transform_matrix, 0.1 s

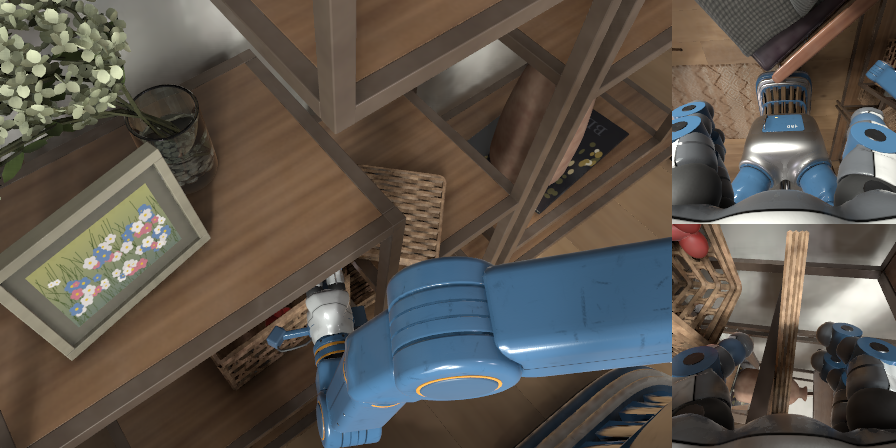R 277 -596 252, -43 -89 -14, -7 -12 99, 54, tips 0 -39 116, 15 37 117, -15 38 118. L 447 -18 710, 0 0 -100, 0 -100 0, 115, tips 0 72 116, 15 -71 117, -15 -71 117. Camera 459 -276 1025, -28 -42 -86, -81 59 -2
right matrix: 0.899 -0.068 -0.432 0.277 -0.438 -0.124 -0.891 -0.596 0.007 0.990 -0.142 0.252; gripper: 0.054; thumb: 0.000 -0.039 0.116; index: 0.015 0.037 0.117; middle: -0.015 0.038 0.118
left matrix: 1.000 -0.001 0.000 0.447 -0.001 -1.000 0.000 -0.018 0.000 0.000 -1.000 0.710; gripper: 0.115; thumb: 0.000 0.072 0.116; index: 0.015 -0.071 0.117; middle: -0.015 -0.071 0.117

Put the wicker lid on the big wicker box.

right matrix: 0.898 -0.062 -0.436 0.262 -0.440 -0.125 -0.889 -0.624 0.000 0.990 -0.139 0.252; gripper: 0.044; thumb: 0.000 -0.034 0.116; index: 0.015 0.032 0.117; middle: -0.015 0.032 0.118
